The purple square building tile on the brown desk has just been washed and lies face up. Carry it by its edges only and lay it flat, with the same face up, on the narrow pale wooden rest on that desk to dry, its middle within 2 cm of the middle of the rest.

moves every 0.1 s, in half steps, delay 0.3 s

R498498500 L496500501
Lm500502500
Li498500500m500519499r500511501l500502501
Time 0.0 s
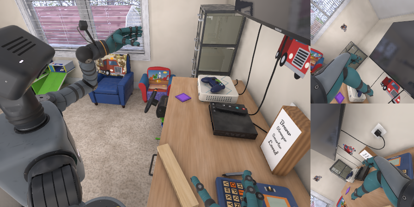C536 R535587297496500600600493504096t515488623i521606624m504606625r487607622l472604602e465637249 L481538420600501499499527404096t515512623i521394624m504394625r487393622l472396602e411597431

R496500501 L498498500i496500500m500544485r500542494l502524507
Li495500500m501555462r502563467l506554496
Lm502541456r503551448l507561468
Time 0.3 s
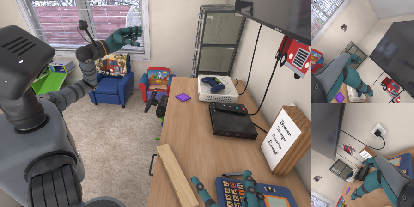C536 R535587297496500600600493504096t515488623i521606624m504606625r487607622l472604602e465637249 L481538420600501499499527404096t515512623i521394624m504399625r487396622l472396603e410597431

Li498500500m502518469l505539455
Lm501504487l501511465
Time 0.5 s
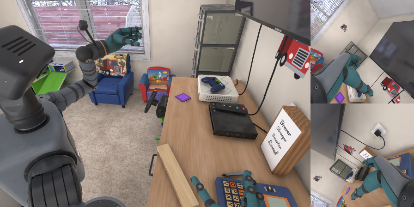C536 R535587297496500600600493504096t515488623i521606624m504606625r487607622l472604602e465637249 L481538420600501499499527404080t515512623i517394624m504439609r488437613l474423609e411597431

Lm500501494l500499484
Li500501500m500500495r500499495l500499494
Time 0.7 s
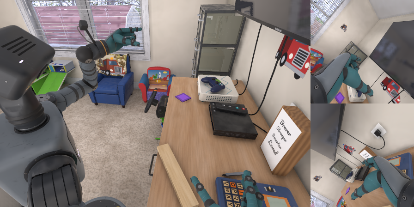C536 R535587297496500600600493504096t515488623i521606624m504606625r487607622l472604602e465637249 L481538420600501500499527404071t515512623i516396624m506456581r490460575l479462577e411597431

L507508506500500502500t500495501i500504501m500500497l501500497
L521522515497498503500i500504501
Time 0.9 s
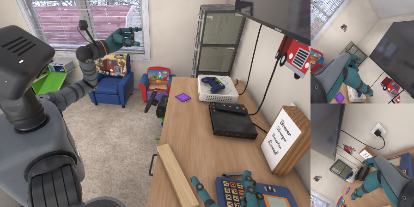C536 R535587297496500600600493504096t515488623i521606624m504606625r487607622l472604602e464637249 L481538420600501499499527404072t515512623i516395624m506456578r490461571l478461563e411597431

L539542526494494509500t500495501i500507501
L553558535492492515500t500497501i500504501
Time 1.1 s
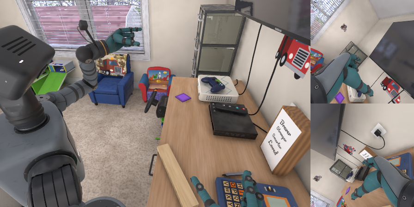C536 R535587297496500600600493504096t515488623i521606624m504606625r487607622l472604602e465637249 L482538421600502500499527404070t515511623i516397624m506456575r490460567l479461560e411597431

L561568537492490517500t500489502i500511502m500500498r500500498l500499499
L561576537490488518500t500497500i500501500m500500499r500500499e519518488
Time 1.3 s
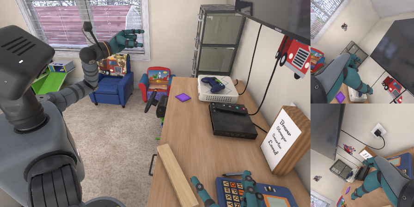C536 R535587297496500600600493504096t515488623i521606624m504606625r487607622l472604602e465637249 L486543423600505501500525403064t515507624i516400625m506456575r490460566l479461560e412600430

L559578536489486522500t500493501i500507501l500500499e523510489
L557578536488486524500t500484501i500517500m500500498r500500498l500500498
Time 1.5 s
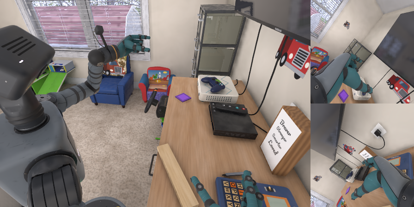C536 R535587297496500600600493504096t515488623i521606624m504606625r487607622l472604602e465637249 L494550428599512505502522402059t515504625i516404626m506456574r490460566l479461560e414602429

L557578536486486524500t500503499i500498499m500500501r500500501l500500501
L555580536486484524500t500497500i500501500m500500499r499500500l501500500
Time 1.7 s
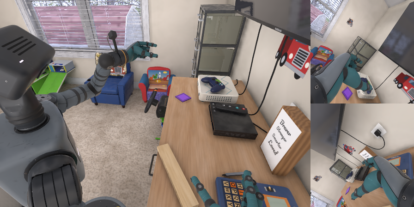C536 R535587297496500600600493504096t515488623i521606624m504606625r487607622l472604602e465637249 L501560432598520509505518402054t515501625i516406626m506456573r490460565l479461559e416604428

L554582533488484526500t500511498i500487499m500500502r500500502l500500501
L554584533488486526500t500506499e540498477
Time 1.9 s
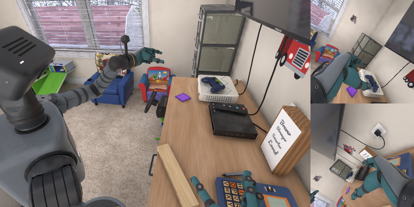C536 R535587297496500600600493504096t515488623i521606624m504606625r487607622l472604602e465637249 L507569436595529513509514401041t515492626i516417627m506456572r490460564l479461558e420605426

L554584533486486524500l500500501e541494475
L552584533486486524500e544494469
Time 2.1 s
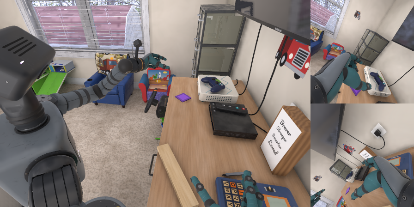C536 R535587297496500600600493504096t515488623i521606624m504606625r487607622l472604602e465637249 L514578440590539517514510402049t515497625i515410626m506456573r490460565l479461559e424606423

L548586530489486522500e547494466
L548588530489486520500e546492461
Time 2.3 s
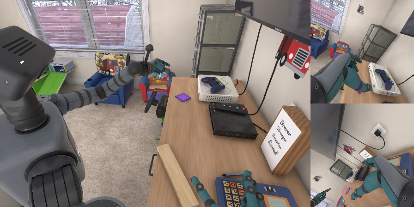C536 R535587297496500600600493504096t515488623i521606624m504606625r487607622l472604602e465637249 L520588444585549519518507402057t515502625i515404626m506456574r490460566l479461559e429605421

L545588527490488518500
L541586526492490517500
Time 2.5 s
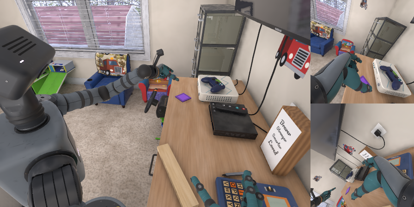C536 R535587297496500600600493504096t515488623i521606624m504606625r487607622l472604602e464637249 L525598447579557521523504403058t515503625i515404626m506456574r490460566l479461560e434605417

L534580522493492511500
L523568516497496505500
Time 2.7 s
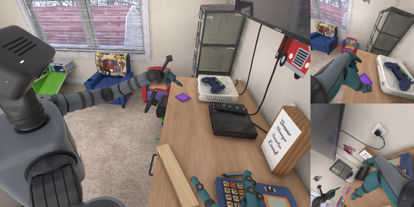C536 R535587297496500600600493504096t515488623i521606624m504606625r487607622l472604602e464637249 L531609450574564522527502404058t515503625i515404626m506456574r490460566l479461560e439604412

L514552511
L506536508498500500500
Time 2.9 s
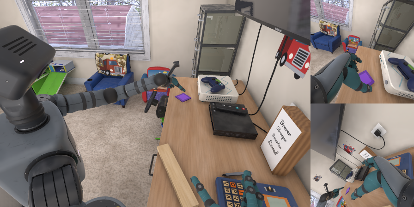C536 R535587297496500600600493504096t515488623i521606624m504606625r487607622l472604602e464637249 L535618453570568523530501405058t515503625i515404626m506456574r490460566l479461560e444602407

L501520502
L498506500
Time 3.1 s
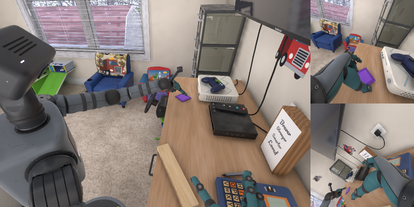C536 R535587297496500600600493504096t515488623i521606624m504606625r487607622l472604602e464637249 L537625454569569523530501405058t515503625i515404626m506456574r490460566l479461560e446602404

hold
hold
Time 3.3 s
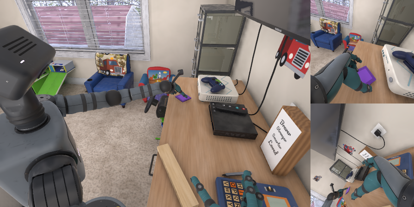C536 R535587297496500600600493504096t515488623i521606624m504606625r487607622l472604602e464637249 L538627455569569522530500405058t515503625i515404626m506456574r490460566l479461560e447602403

hold
hold
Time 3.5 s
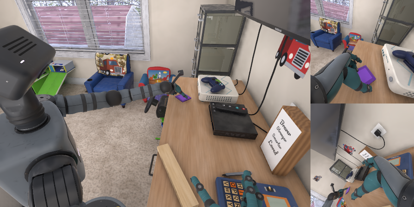C536 R535587297496500600600493504096t515488623i521606624m504606625r487607622l472604602e464637249 L538628455569569522530500405058t515503625i515404626m506456574r490460566l479461560e447602403

hold
L494496501
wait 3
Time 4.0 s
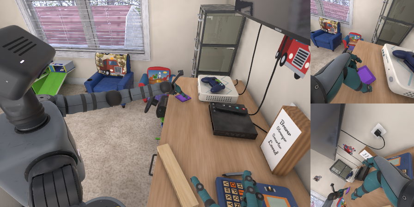C536 R535587297496500600600493504096t515488623i521606624m504606625r487607622l472604602e464637249 L538627455569569522530500405058t515503625i515404626m506456574r490460566l479461560e447602403

L494502499
L494504501
L496508501
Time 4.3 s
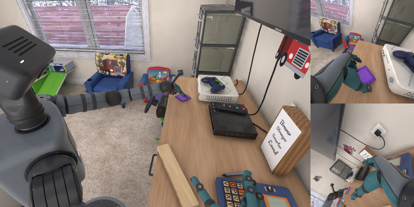C536 R535587297496500600600493504096t515488623i521606624m504606625r487607622l472604602e464637249 L538627455569569522530500405058t515503625i515404626m506456574r490460566l479461560e447602403

L496508501
L496508499502500500500
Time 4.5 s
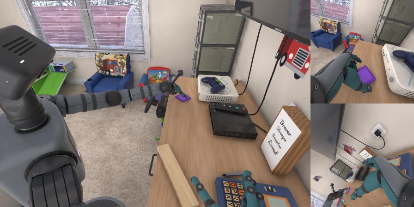C536 R535587297496500600600493504096t515488623i521606624m504606625r487607622l472604602e464637249 L537628455569569522530500405058t515503625i515404626m506456574r490460566l479461560e446603403

L496508501
L496510501
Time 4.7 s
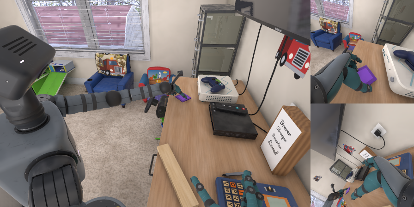C536 R535587297496500600600493504096t515488623i521606624m504606625r487607622l472604602e464637249 L537629455569569522530500405058t515503625i515404626m506456574r490460566l479461560e446603403

L496510501
L496508501
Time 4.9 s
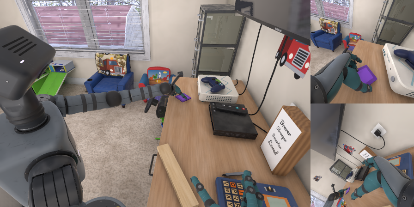C536 R535587297496500600600493504096t515488623i521606624m504606625r487607622l472604602e464637249 L538630455569569523530501405058t515503625i515404626m506456574r490460566l479461560e447603403

L496508501
L494510501
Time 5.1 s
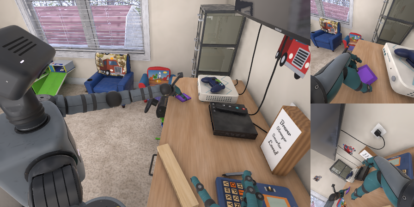C536 R535587297496500600600493504096t515488623i521606624m504606625r487607622l472604602e464637249 L538631455569569523531501405058t515503625i515404626m506456574r490460566l479461560e447603402

L494510499
L496510499
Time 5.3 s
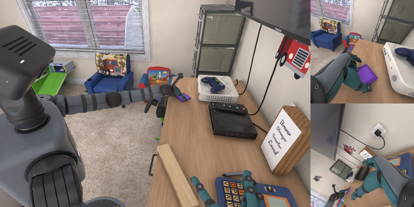C536 R535587297496500600600493504096t515488623i521606624m504606625r487607622l472604602e464637249 L538632456569569523530501405058t515503625i515404626m506456574r490460566l479461560e447603402

L496510499
L496508499
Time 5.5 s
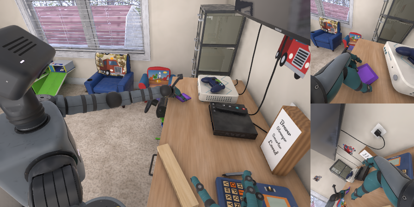C536 R535587297496500600600493504096t515488623i521606624m504606625r487607622l472604602e464637249 L537633456569569523530501405058t515503625i515404626m506456574r490460566l479461560e447604402

L494508499
L494510499
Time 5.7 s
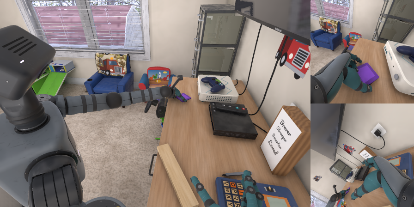C536 R535587297496500600600493504096t515488623i521606624m504606625r487607622l472604602e464637249 L538635456569569523530501405058t515503625i515404626m506456574r490460566l479461560e447604402

L496512501
L496498499t497499500
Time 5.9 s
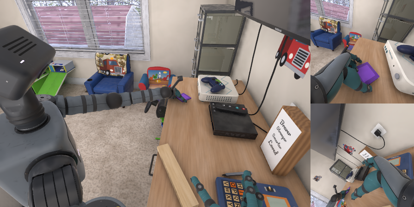C536 R535587297496500600600493504096t515488623i521606624m504606625r487607622l472604602e464637249 L538635456569569523530501405058t516503625i515404626m506456574r490460566l479461560e447605401

hold
Lt496499500
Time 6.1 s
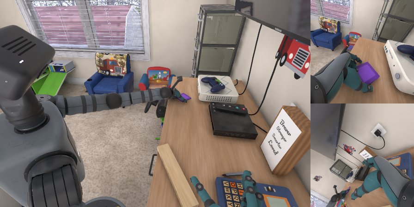C536 R535587297496500600600493504096t515488623i521606624m504606625r487607622l472604602e464637249 L538636456569568523530501405058t518504624i516404626m506456574r490460566l479461560e447604401

hold
hold
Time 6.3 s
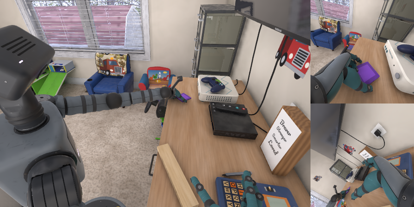C536 R535587297496500600600493504096t515488623i521606624m504606625r487607622l472604602e464637249 L538636456569569523530501405058t516503625i516404626m506456574r490460566l479461560e447604401

hold
L494496501t496499500
L494490501t497497500i499502500
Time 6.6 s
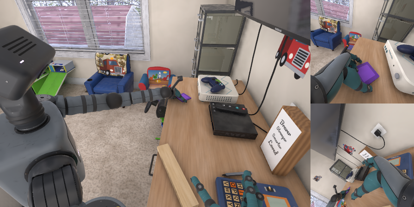C536 R535587297496500600600493504096t515488623i521606624m504606625r487607622l472604602e464637249 L538636456569569523530501405058t516503625i516404626m506456574r490460566l479461560e447604401

L496492499t499492500i499507500
Lt502489500i500511500
Lt501490500i500510500
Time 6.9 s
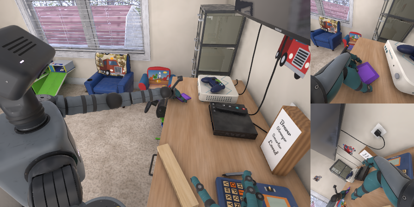C536 R535587297496500600600493504096t515488623i521606624m504606625r487607622l472604602e464637249 L538635456569569523531501405058t514503625i516404626m506456574r490460566l479461560e447604402

Lt501499500i500510500
Lt500505500i500505500
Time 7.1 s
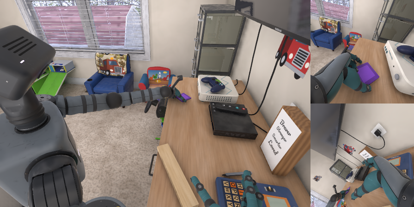C536 R535587297496500600600493504096t515488623i521606624m504606625r487607622l472604602e464637249 L538635456569569523531501405050t514498625i515409626m506456574r490460566l479461560e447604401

Lt500496500i500503500m500500499r500500499l500500499
Lt500488500i501506500m500500497r500500497l500500497
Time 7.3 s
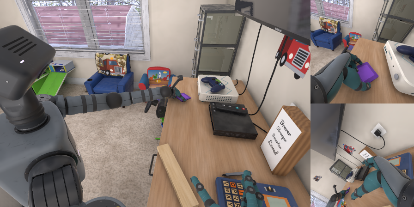C536 R535587297496500600600493504096t515488623i521606624m504606625r487607622l472604602e464637249 L538634456569569523531501405042t515492625i515414626m506456574r490460566l479461560e447604401

Lt500483499i501510499
Lm500500497r500500497l501500497
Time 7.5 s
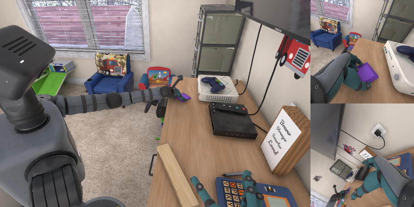C536 R535587297496500600600493504096t515488623i521606624m504606625r487607622l472604602e464637249 L538634456569569523531501405044t516496625i515418626m506456574r490460566l479461560e447604401

Lm500500497r500500497l501499498
Lm500500497l501499498
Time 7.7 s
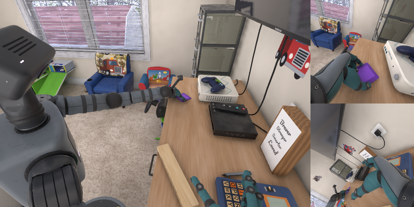C536 R535587297496500600600493504096t515488623i521606624m504606625r487607622l472604602e464637249 L538634456569569523531501405038t516490625i515418626m506456572r490460565l479461558e447604401

Lm500500497r500500497l500500498
Lm500500497r500500497l500500498
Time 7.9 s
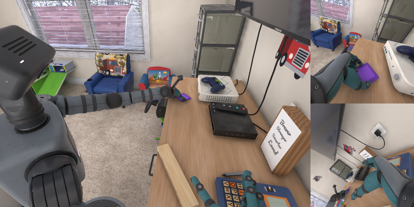C536 R535587297496500600600493504096t515488623i521606624m504606625r487607622l472604602e464637249 L538634456569569523531501405038t516490625i515418626m506456571r490460563l479461556e447604401

hold
Lm500500497r500499497l500499498
